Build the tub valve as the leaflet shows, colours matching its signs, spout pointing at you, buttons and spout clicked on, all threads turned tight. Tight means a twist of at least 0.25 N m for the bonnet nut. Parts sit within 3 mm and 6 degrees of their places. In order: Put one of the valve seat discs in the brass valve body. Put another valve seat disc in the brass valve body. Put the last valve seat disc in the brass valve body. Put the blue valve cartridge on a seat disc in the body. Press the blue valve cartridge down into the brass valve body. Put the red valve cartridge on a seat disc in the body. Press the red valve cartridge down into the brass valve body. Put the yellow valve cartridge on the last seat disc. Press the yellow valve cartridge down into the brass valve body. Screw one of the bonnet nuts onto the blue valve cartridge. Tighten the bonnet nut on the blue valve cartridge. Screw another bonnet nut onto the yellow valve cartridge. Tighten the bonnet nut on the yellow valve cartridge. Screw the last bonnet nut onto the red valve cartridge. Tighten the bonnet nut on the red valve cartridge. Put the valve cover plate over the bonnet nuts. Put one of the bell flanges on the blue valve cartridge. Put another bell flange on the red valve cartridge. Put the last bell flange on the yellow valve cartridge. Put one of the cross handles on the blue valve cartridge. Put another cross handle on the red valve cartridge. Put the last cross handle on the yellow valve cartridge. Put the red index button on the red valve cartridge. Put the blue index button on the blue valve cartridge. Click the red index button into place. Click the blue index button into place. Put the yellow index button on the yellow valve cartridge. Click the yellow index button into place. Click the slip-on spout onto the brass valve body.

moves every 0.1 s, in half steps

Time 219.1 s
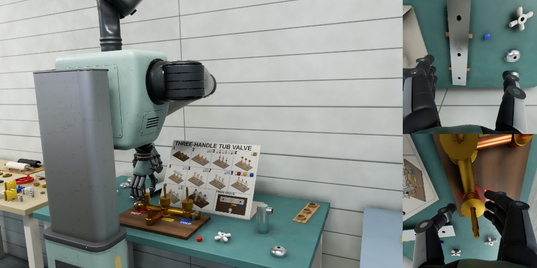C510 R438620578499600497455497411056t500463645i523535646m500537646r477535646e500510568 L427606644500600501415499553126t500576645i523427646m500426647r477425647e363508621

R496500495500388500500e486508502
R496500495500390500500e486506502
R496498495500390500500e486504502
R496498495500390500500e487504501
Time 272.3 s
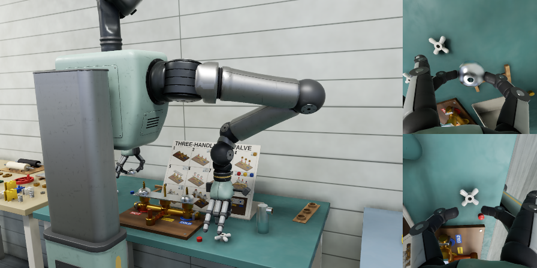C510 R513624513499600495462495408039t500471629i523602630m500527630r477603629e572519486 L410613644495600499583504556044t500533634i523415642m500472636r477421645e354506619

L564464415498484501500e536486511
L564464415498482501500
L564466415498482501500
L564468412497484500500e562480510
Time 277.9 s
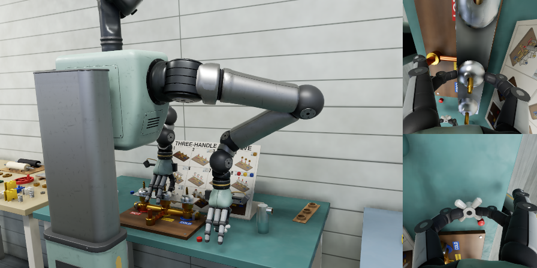C510 R512630512499600495462495408016t500481628i523583643m500515630r477578645e572523487 L458616566494600496546506588044t500533634i523414642m500472636r477421645e420506614

R498492501500500500500t500508496
R499498498i500497501
Ri500499500m500486492
hold
Ri500498500
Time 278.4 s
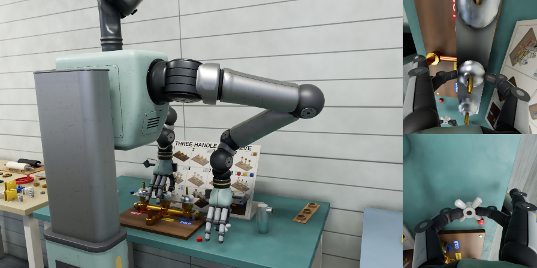C510 R512629512499600495462495408016t500481628i523580644m500515630r477578645e572522487 L458616566494600496546506588044t500533634i523414642m500472636r477421645e420506614

R497498500
hold
hold
hold
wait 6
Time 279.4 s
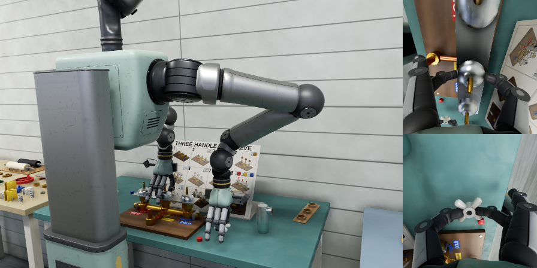C510 R512629512499600495462495408016t500481628i523578645m500515630r477578645e572522487 L458616566494600496546506588044t500533634i523414642m500472636r477421645e420506614

hold
hold
hold
Rm500485491
hold
Lt500485496r500501500
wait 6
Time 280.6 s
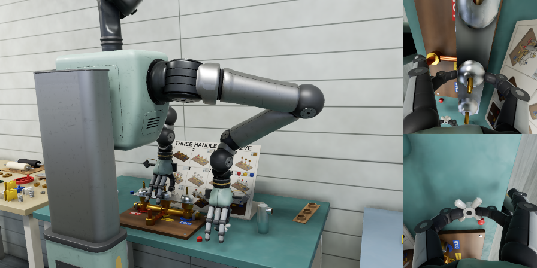C510 R512629512499600495462495408016t500481628i523578645m500515630r477578645e572522487 L458616566494600496546506588044t500533634i523414642m500472636r477423645e420506614

hold
hold
hold
hold
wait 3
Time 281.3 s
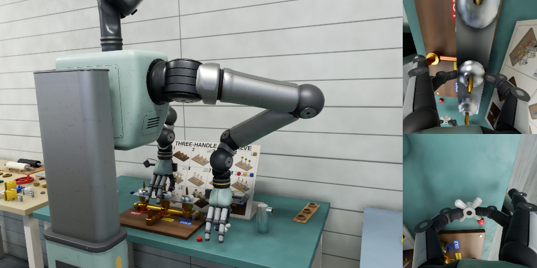C510 R512629512499600495462495408016t500481628i523578645m500515630r477578645e572522487 L458616566494600496546506588044t500533634i523414642m500472636r477423645e420506614

hold
hold
hold
hold
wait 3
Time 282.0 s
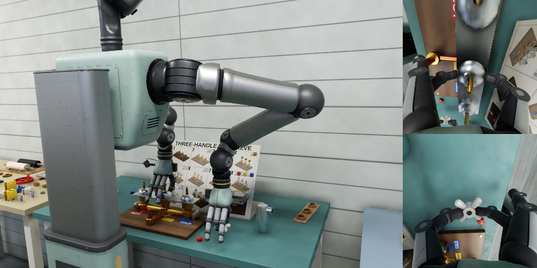C510 R512629512499600495462495408016t500481628i523578645m500515630r477578645e572522487 L458616566494600496546506588044t500533634i523414642m500472636r477423645e420506614

hold
hold
hold
hold
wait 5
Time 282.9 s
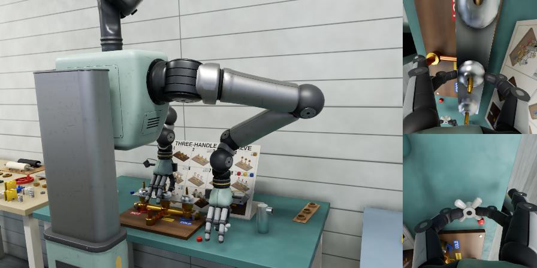C510 R512629512499600495462495408016t500481628i523578645m500515630r477578645e572522487 L458616566494600496546506588044t500533634i523414642m500472636r477423645e420506614

hold
hold
Rt500508497m500484490
hold
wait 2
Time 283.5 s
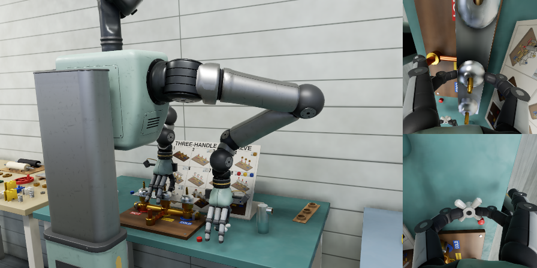C510 R512629512499600495462495408016t500481629i523578645m500515630r477578645e572522487 L458616566494600496546506588044t500533634i523414642m500472636r477423645e420506614

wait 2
Lt500491498i500499499m500514495
L497498500t500499500i500499500m500502500
Lt500501501m500500501
Lt500501501i500499499m500500502
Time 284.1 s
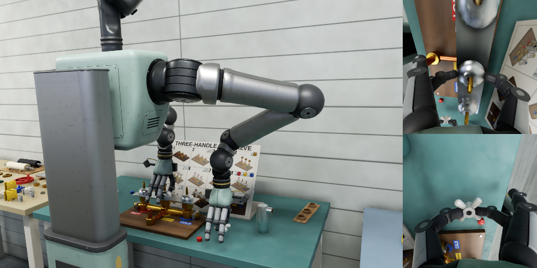C510 R512629512499600495462495408016t500481629i523578645m500515630r477578645e572522487 L458616566494600496546506588047t500534635i523414642m500470637r477423645e420506614

L499498498t500501502m500501502
R496496501 L497494497i500501501m500501502
R489484512500506500500 L496478498t500502503m500500502r500498499
R481470524500514500500 L497458500i500500501
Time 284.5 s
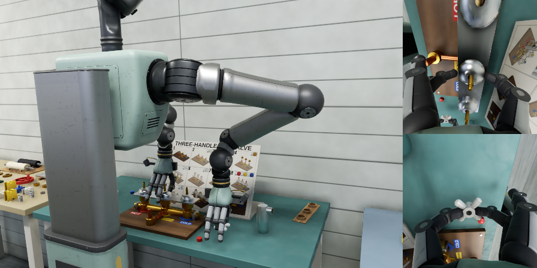C510 R511628513499600495460495408016t500481629i523578645m500515630r477578645e572522489 L458614565494600496546506589049t500536637i523414642m500470640r477422645e420505614

R473458536500522500500 L497438500t500501501i500497498m500500499r500496498
R467446547500526500500 L496424501500498500500t500500497i500483487m500493498r500476485
R460436558499530498500e487470598 L483418514500488500500t500496490m500497493
R456432565499534498500e480458608 L468422530500478500500t500496491m500501492
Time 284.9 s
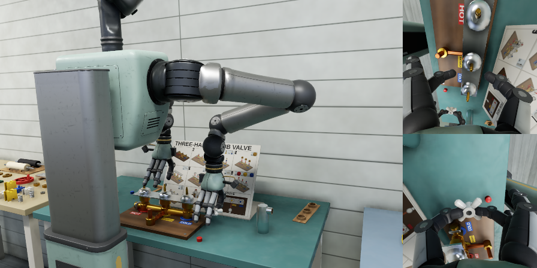C510 R505617523498600496444495418016t500481629i523578645m500515630r477578645e570518504 L457599567494600496543506590052t500536636i523403634m500466637r477403634e415494616

R454432566499536498500e470440606 L448452550501472502500t500494493m500507493
R453432568499536498500e466430598 L434482565503468500500t500495497m500503496
R452434570500538500500e457418588 L425504573502466499500t500501499m500502499
R451438572500538500500e455424576 L424514574502464499500t500502501m500502500
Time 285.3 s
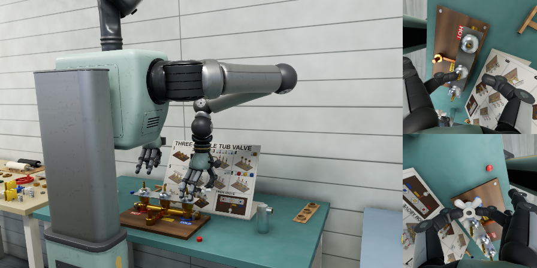C510 R495603538498600496424496436016t500481629i523578645m500515630r477578645e562504526 L444593580495600496521505598041t500530628i523397629m500471631r477398630e394490621

R449444573500536500500e451444566 L427522574502466499500t500501501
R449456573500534500500 L430526572500468500500t500498501
R456482568500532500500 L430530572500466500500t500496500
R465508557500528500500 L431532570503466500500t500497500e404520490
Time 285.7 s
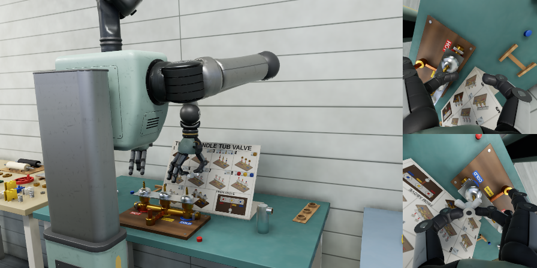C510 R485594554498600497410497457016t500481629i523578645m500515630r477578645e552495539 L429599596497600495495505600040t500531629i523397629m500473631r477398630e369494622

R479528534500522500500 L431536570503466500500e410518485
R491536514503516500500 L433536569502466499500e414520480
R499524498503508500500 L436536566502466499500
L436536566503466500500e429530477
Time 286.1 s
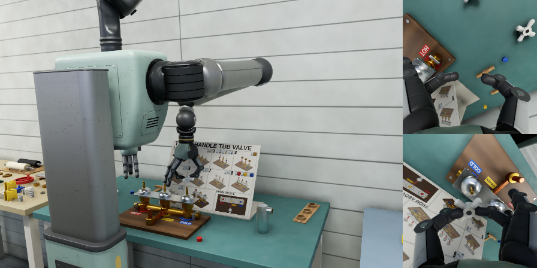C510 R482600559498600498405497469016t500481629i523578645m500515630r477578645e548500543 L414607611499600495470505595038t500529629i523397629m500473631r477398630e350499617

L431538567503466500500e431540472
R500500497500500500500 L433538569502466499500e442534473
L434538568503468497500e455524476
L436538566503468497500e467514483
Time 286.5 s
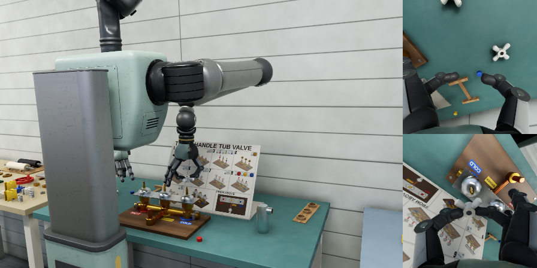C510 R482600559498600498405497469016t500481629i523578645m500515630r477578645e548500543 L399615626502600496447505585038t500529629i523397629m500473631r477398630e337505611

L440538560502470499500
L453528549502474499500
L463522537502480499500
L471516528503486500500
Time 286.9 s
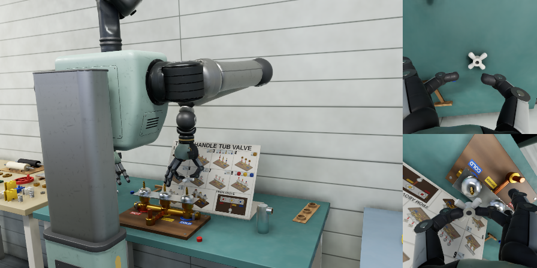C510 R482600559498600498405497469016t500481629i523578645m500515630r477578645e548500543 L387623637504600496432505573038t500529629i523397629m500473631r477398629e333508608

L486506515503492500500
L497500503
L500498497500500500500
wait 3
L502498496
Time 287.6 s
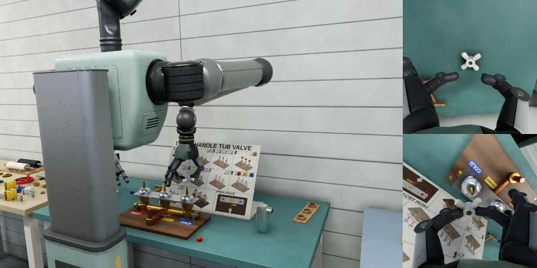C510 R482600559498600498405497469016t500481629i523578645m500515630r477578645e548500543 L385624640504600497429505570038t500529629i523397629m500473631r477398630e332509608

R503498497 L503498495
L505496496
R502498496
hold
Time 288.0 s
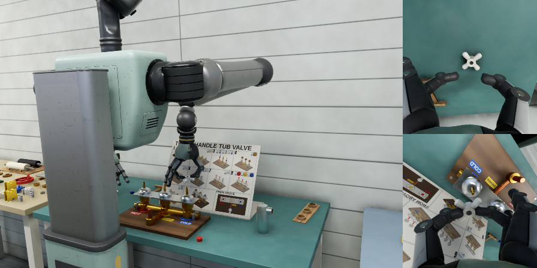C510 R482600559497600498405497469016t500481629i523578645m500515630r477578645e549500543 L386624639504600497429505570038t500529629i523397629m500473631r477398629e332509608

L500498497
hold
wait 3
R499504480502500499500 L499520496
R495508467502500496500 L498540494e514530507
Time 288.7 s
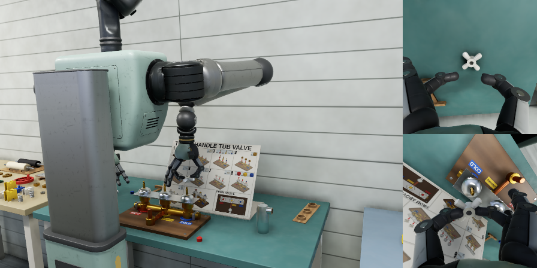C510 R482601558498600498405497469016t500481629i523578645m500515630r477578645e549501543 L386625639504600497429505570038t500529629i523397629m500473631r477398629e333509608

R495510470 L499550493
R497512481 L498550494t500499500m500502500
R499510487 L499542496501500502500t500495500m500505500
R502506493 L500526497t500492500m500509500
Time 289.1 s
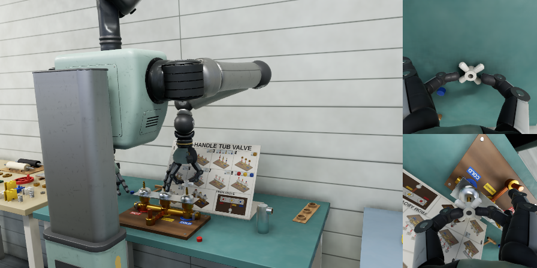C510 R481603553499600498405499469016t500481629i523578645m500515630r477578645e548502544 L385636638503600497429504570035t500528629i523397629m500475631r477398629e335515609

R502508496 L503512497t500489500m500511500
R500512497 Lt500490500m500505500
R500512497502500499500 Lt500496500m500502500
R502514499 Lt500501498i500501501m500506496r500501501
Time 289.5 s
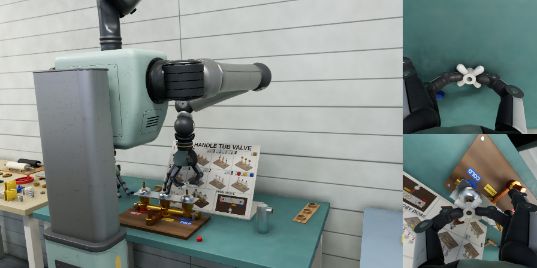C510 R481606553500600499405499469016t500481629i523578645m500515630r477578645e547504545 L386638638503600497429504570020t500519630i523397629m500482631r477398629e336516610

R502518499 Lt500497495i500504503m500517490r500504503
R500518497 Lt500491492i500507506m500523485r500506505
R500514497 Lt500489493i500506505m500519489r500506505
R500512497 Lt500486493i500506505m500520489r500506505
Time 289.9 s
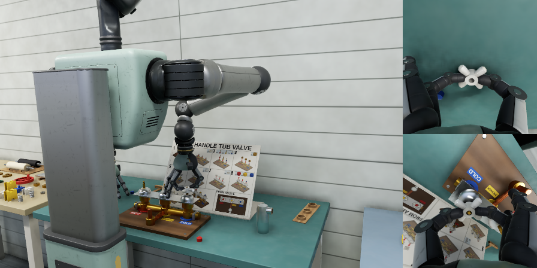C510 R482610553500600499405500469016t500481629i523578645m500515630r477578645e547507545 L386638638503600497429504570017t500521627i523403634m500486628r477403634e336516610

R500508497 Li500506505m500521489r500506505
R500504497 Li500507505r500507505
Lt500488494m500519489
L500496497t500489495m500517490
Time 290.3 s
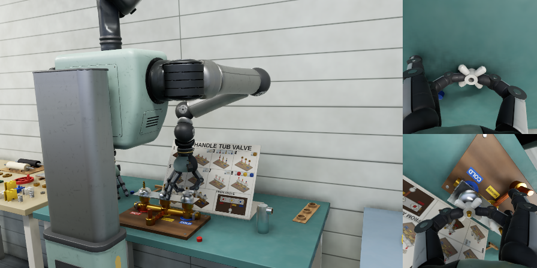C510 R481611553500600499405500469016t500481629i523578645m500515630r477578645e547508545 L386638638503600497429504570016t500520628i523410639m500487630r477410639e336516610

L500490497t500491496i500503502m500515492r500503502
L500484497t500492496m500513493r500503502
L500476497t500493497m500512494
L500468497m500511494
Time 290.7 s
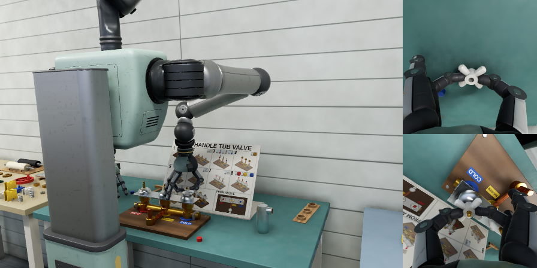C510 R481611553500600499405500469016t500481629i523578645m500515630r477578645e547508545 L385635638503600497429504570016t500520628i523413641m500486630r477413641e335515609

L502464499t500494498m500510495
L502466499
L502478496m500509495
hold
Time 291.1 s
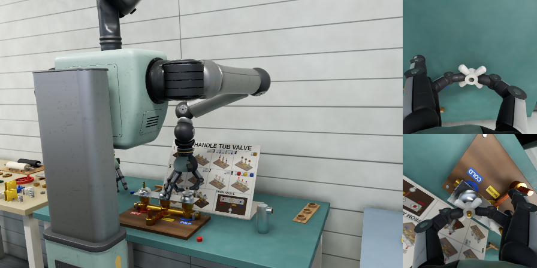C510 R481611553500600499405500469016t500481629i523578645m500515630r477578645e547508545 L385629638503600497429504570017t500521629i523413641m500487630r477414642e333512608

Lt500494497
hold
R500500497t500506498m500487492 L502496496
Rt500502500m500495498 L506480492500504500500
Rt500499500m500500501 L515462484500506500500
